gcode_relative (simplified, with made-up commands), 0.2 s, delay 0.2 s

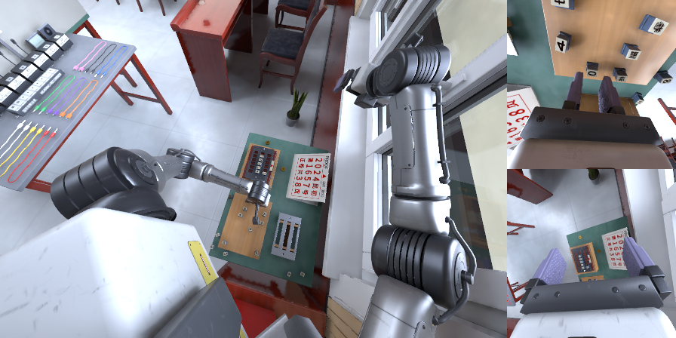R 633 206 517, 35 45 -82, 57 -80 -19, 94. L 295 171 61, 0 0 -100, -63 77 0, 28. Base. Head 57 68. Camera 191 48 874, 20 31 -93, 84 -54 0

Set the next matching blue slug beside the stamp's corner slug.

T2 G91 G1 X0.1 Y-0.1 Z-11.4
